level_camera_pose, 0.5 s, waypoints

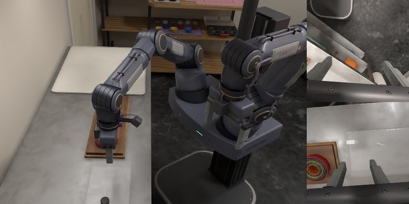R -108 734 700, 0 100 -1, 3 -1 -100, 50. L 212 542 610, 0 100 0, 54 0 -84, 110. Base. Camera 833, 3 60 80, 100 -4 0
R473683425500600499503499400050 L553635402500600500554500416110 B500500500

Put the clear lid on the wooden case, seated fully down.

R473683424500600501503501400051 L553636402 B560599500
